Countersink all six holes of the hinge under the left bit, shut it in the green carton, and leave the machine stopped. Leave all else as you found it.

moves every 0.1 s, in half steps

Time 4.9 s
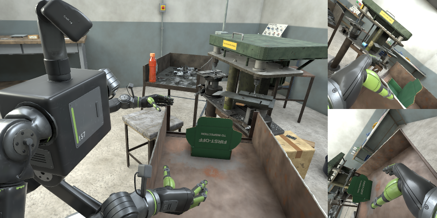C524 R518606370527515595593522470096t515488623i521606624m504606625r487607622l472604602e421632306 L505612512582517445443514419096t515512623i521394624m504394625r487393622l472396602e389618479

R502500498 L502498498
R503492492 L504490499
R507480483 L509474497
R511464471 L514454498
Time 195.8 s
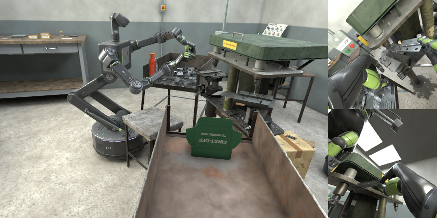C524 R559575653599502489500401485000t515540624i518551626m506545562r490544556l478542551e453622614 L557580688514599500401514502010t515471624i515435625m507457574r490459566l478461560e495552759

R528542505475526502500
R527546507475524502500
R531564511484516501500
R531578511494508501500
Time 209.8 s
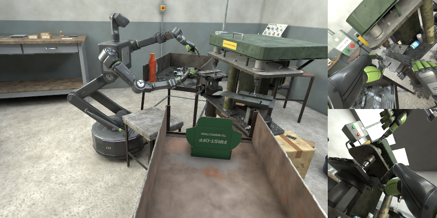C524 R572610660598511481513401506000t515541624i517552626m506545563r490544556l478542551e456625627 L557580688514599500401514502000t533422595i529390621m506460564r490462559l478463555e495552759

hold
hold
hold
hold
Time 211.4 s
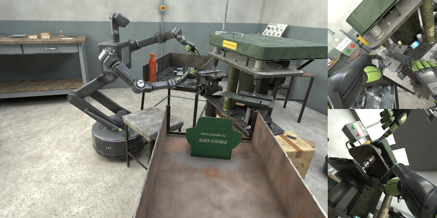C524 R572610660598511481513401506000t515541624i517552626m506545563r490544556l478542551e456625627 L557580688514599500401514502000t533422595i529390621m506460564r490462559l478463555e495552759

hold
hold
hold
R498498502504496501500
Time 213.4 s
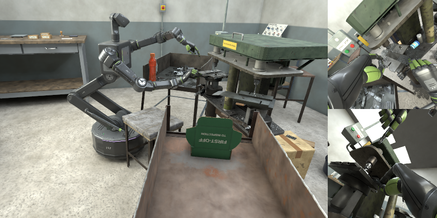C524 R575610662599512488512401502000t515541624i517552626m506545563r490544556l478542551e459623629 L557580688514599500401514502000t533422595i529390621m506460564r490462559l478463555e495552759

hold
hold
hold
hold
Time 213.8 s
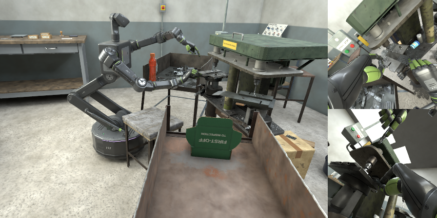C524 R575610662599512488512401502000t515541624i517552626m506545563r490544556l478542551e459623629 L557580688514599500401514502000t533422595i529390621m506460564r490462559l478463555e495552759

hold
hold
hold
hold
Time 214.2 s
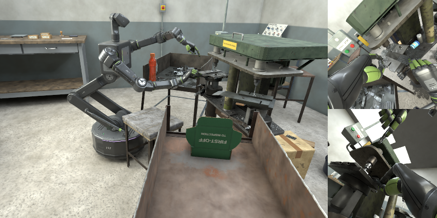C524 R575610662599512488512401502000t515541624i517552626m506545563r490544556l478542551e459623629 L557580688514599500401514502000t533422595i529390621m506460564r490462559l478463555e495552759

hold
hold
hold
hold
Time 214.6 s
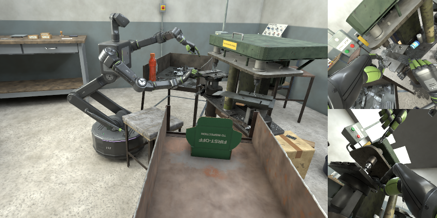C524 R575610662599512488512401502000t515541624i517552626m506545563r490544556l478542551e459623629 L557580688514599500401514502000t533422595i529390621m506460564r490462559l478463555e495552759

hold
hold
hold
hold
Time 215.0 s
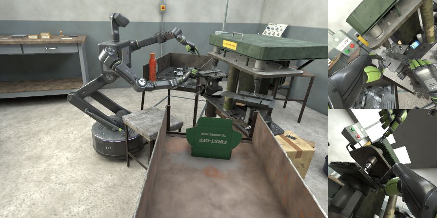C524 R575610662599512488512401502000t515541624i517552626m506545563r490544556l478542551e459623629 L557580688514599500401514502000t533422595i529390621m506460564r490462559l478463555e495552759

hold
hold
hold
hold
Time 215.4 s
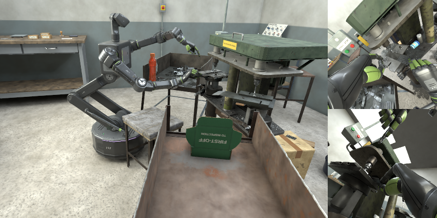C524 R575610662599512488512401502000t515541624i517552626m506545563r490544556l478542551e459623629 L557580688514599500401514502000t533422595i529390621m506460564r490462559l478463555e495552759

hold
Rt502520491i503481491
hold
hold
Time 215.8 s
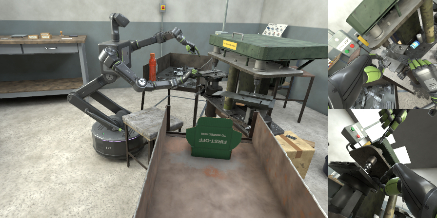C524 R575610662599512488512401502000t516541624i519552626m506545563r490544556l478542551e459623629 L557580688514599500401514502000t533422595i529390621m506460564r490462559l478463555e495552759

Rt501522490i502478490
Rt502525488i503474488
Rt502527486i503472485
Rt501521491i503479491
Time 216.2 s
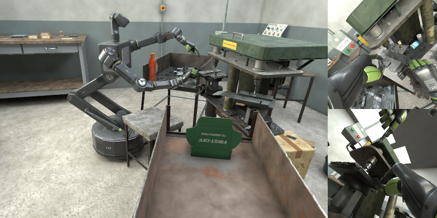C524 R575610662599512488512401502000t516540624i517551625m506545563r490544556l478542551e459623629 L557580688514599500401514502000t533422595i529390621m506460564r490462559l478463555e495552759

Rt502520491i504481492
Ri503482492
hold
hold
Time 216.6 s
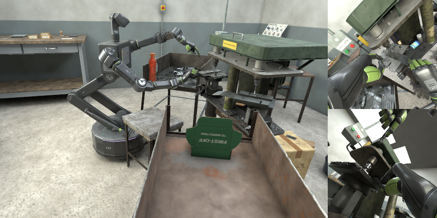C524 R575610662599512488512401502000t516540624i517551626m506545563r490544556l478542551e459623629 L557580688514599500401514502000t533422595i529390621m506460564r490462559l478463555e495552759

hold
hold
hold
hold
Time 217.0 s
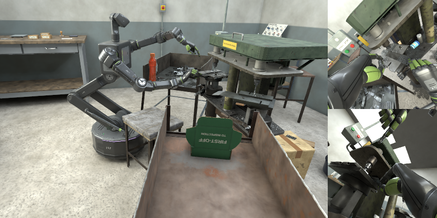C524 R575610662599512488512401502000t516540624i517552626m506545563r490544556l478542551e459623629 L557580688514599500401514502000t533422595i529390621m506460564r490462559l478463555e495552759

hold
Rt501510496i502490496
Rt499500500i500499500
Rt500498500i500502500
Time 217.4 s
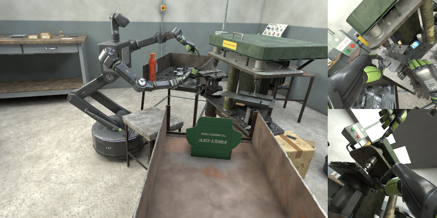C524 R575610662599512488512401502000t516539624i517553626m506545563r490544556l478542551e459623629 L557580688514599500401514502000t533422595i529390621m506460564r490462559l478463555e495552759

Rt500496500i499504500
Rt500490500i498512499m500499503r500499502l500499501
Rt500484500i498524499m500499506r500498505l501497503
R498498500t499488500i498519498r500499503l500499504
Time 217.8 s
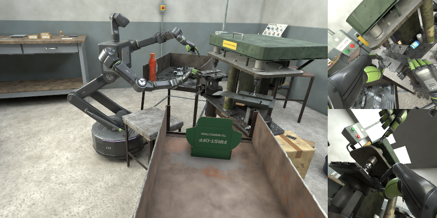C524 R575610662599512488512401502014t515526624i515567625m506544567r490542559l479540553e459623629 L557580688514599500401514502000t533422595i529390621m506460564r490462559l478463555e495552759

Rt500495500i500508499m500500504r500498506l500499503
Ri500498500m500500505r500500504l500499505
Rt500501500m500499505
Rm500500502r500500502l501499504
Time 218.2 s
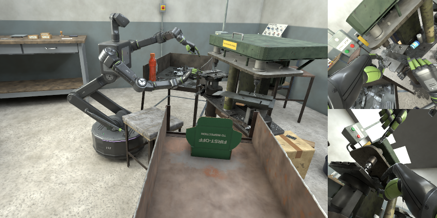C524 R575610662599512488512401502017t515524624i515570625m506544572r490542564l478539558e459623629 L557580688514599500401514502000t533422595i529390621m506460564r490462559l478463555e495552759

Rm500500502
Rm500500502
Rm500500502r500499501
hold
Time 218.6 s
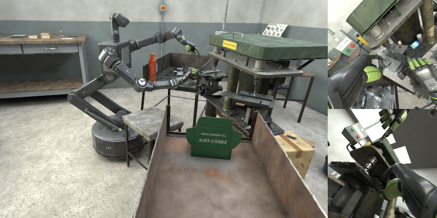C524 R575610662599512488512401502017t515524624i515569625m506543574r490541565l479539559e459623629 L557580688514599500401514502000t533422595i529390621m506460564r490462559l478463555e495552759

Rr500499501
R487496502
R473494503
R463492504e480514474
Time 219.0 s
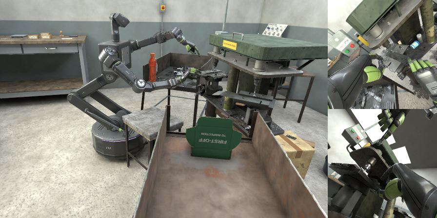C524 R572609663599512488512401502017t515524624i515569625m506544574r490540566l479539560e457624627 L557580688514599500401514502000t533422595i529390621m506460564r490462559l478463555e495552759

R457492503
R458498499
R460506487
R464520471
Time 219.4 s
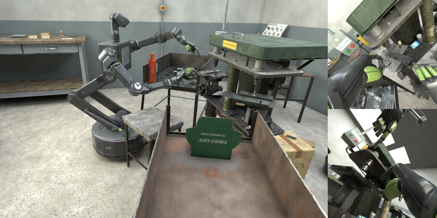C524 R563610661599512488512401502017t515524624i515569625m506544574r490540566l479539560e451628621 L557580688514599500401514502000t533422595i529390621m506460564r490462559l478463555e495552759

R472538452
R474552441
R473560434
R474566437499500504500 L503504496
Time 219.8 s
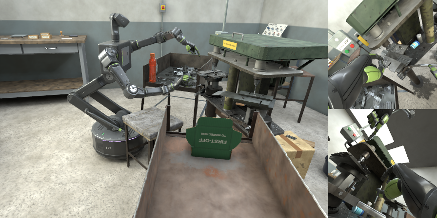C524 R557623648599512488513401502017t515524624i515569625m506544574r490540566l479539560e444630613 L557580688514599500401514502000t533422595i529390621m506460564r490462559l478463555e495552759

R477568445502498513500 L508514487
R479570460502496521500 L514526480
R481570470503496529500 L519538473e505516468
R484572477504496533500 L517544472e505516468
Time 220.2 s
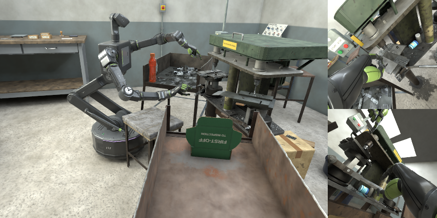C524 R553639640595529491530404500017t515524624i515569625m506544574r490540566l479539560e437632607 L560587683513599500401513502000t533422595i529390621m506460564r490462559l478463555e496555754

R483574479504496535500 L511548473
R485574481504496535500 L508550477
R485574483504496537500e487494482 L506552477
R491570482504494535500 L506550479
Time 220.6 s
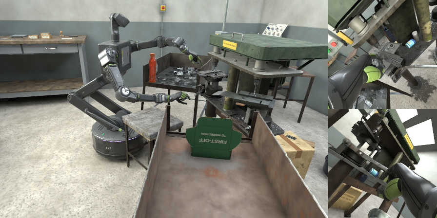C524 R550657636584554495554416499017t515524624i515569625m506544574r490540566l479539560e432632603 L562599678513599500401513502000t533422595i529390621m506460564r490462559l478463555e497560749

R500558486504494533500 L506548479
R514548488501496527500 L505542481
R534534492502498514500 L502532486
R550522494501500506500 L501520492
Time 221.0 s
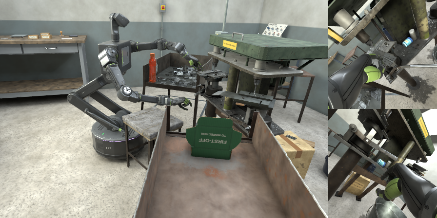C524 R555667633575566499566425498017t515524624i515569625m506544574r490540566l479539560e435630603 L564607674514599500401514502000t533422595i529390621m506460564r490462559l478463555e497566744

R559506498
R563500501
R563498501
R559496502
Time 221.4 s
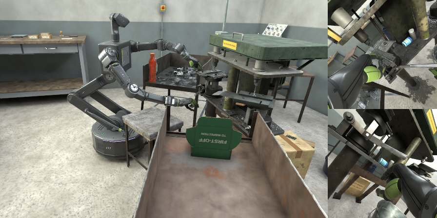C524 R569668633575567499567425499017t515524624i515569625m506544574r490540566l479539560e446629613 L564608673514599500401514502000t533422595i529390621m506460564r490462559l478463555e497566744

R549494500
R535490500
R518482501
R506478501
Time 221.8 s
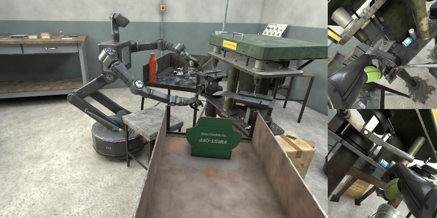C524 R575666633574567499567425499017t515524624i515569625m506544574r490540566l479539560e454624620 L564608673514599500401514502000t533422595i529390621m506460564r490462559l478463555e497566744

R500474500
R498480500
hold
hold
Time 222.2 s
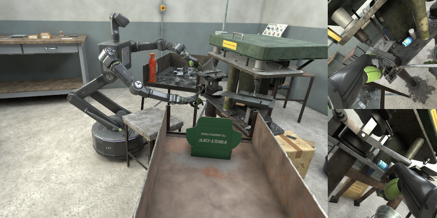C524 R576663632574567499567426499017t515524624i515569625m506544574r490540566l479539560e453624618 L564608673514599500401514502000t533422595i529390621m506460564r490462559l478463555e497566744

R498496502
hold
hold
hold
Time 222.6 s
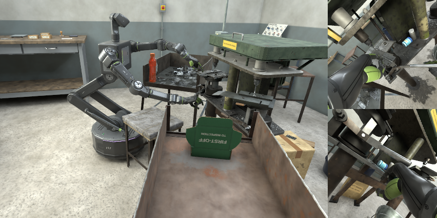C524 R576663633575567499567425499017t515524624i515569625m506544574r490540566l479539560e453624618 L564608673514599500401514502000t533422595i529390621m506460564r490462559l478463555e497566744

hold
hold
hold
hold
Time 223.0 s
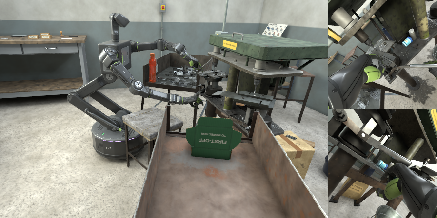C524 R575663633575567499567425499017t515524624i515569625m506544574r490540566l479539560e453624618 L564608673514599500401514502000t533422595i529390621m506460564r490462559l478463555e497566744

hold
hold
hold
hold
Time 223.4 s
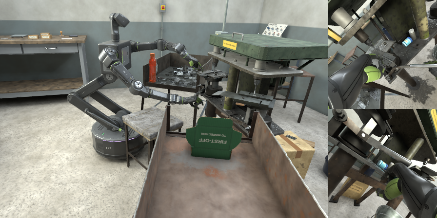C524 R575663633575567499567425499017t515524624i515569625m506544574r490540566l479539560e453624618 L564608673514599500401514502000t533422595i529390621m506460564r490462559l478463555e497566744

hold
hold
hold
hold
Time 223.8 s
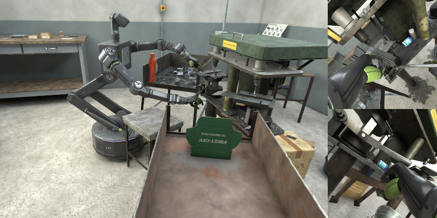C524 R576663633575567499567425499017t515524624i515569625m506544574r490540566l479539560e453624618 L564608673514599500401514502000t533422595i529390621m506460564r490462559l478463555e497566744

hold
hold
hold
hold
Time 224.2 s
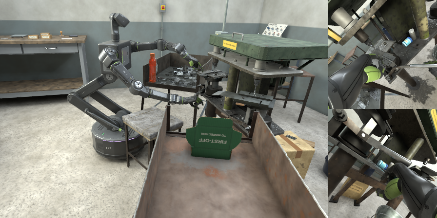C524 R576663633575567499567425499017t515524624i515569625m506544574r490540566l479539560e453624618 L564608673514599500401514502000t533422595i529390621m506460564r490462559l478463555e497566744

hold
hold
hold
hold
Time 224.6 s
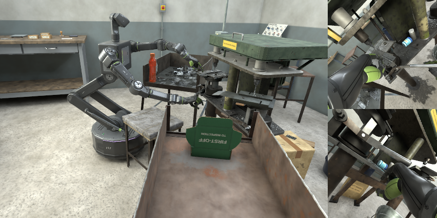C524 R576663633575567499567425499017t515524624i515569625m506544574r490540566l479539560e453624618 L564608673514599500401514502000t533422595i529390621m506460564r490462559l478463555e497566744

hold
hold
hold
hold
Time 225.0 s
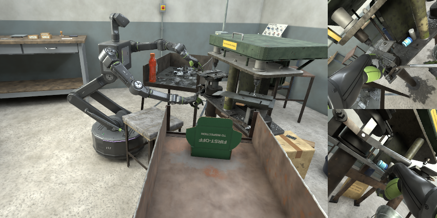C524 R576663633575567499567425499017t515524624i515569625m506544574r490540566l479539560e453624618 L564608673514599500401514502000t533422595i529390621m506460564r490462559l478463555e497566744

L496508499
L492518497
L492520497
L496516497
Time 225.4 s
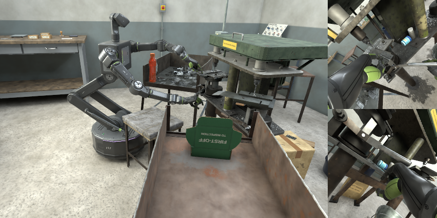C524 R576663633575567499567425499017t515524624i515569625m506544574r490540566l479539560e453624618 L563611673514599500401514502000t533422595i529390621m506460564r490462559l478463555e498568744

L498514500
L498512502e500502498
L498508502
R498496502
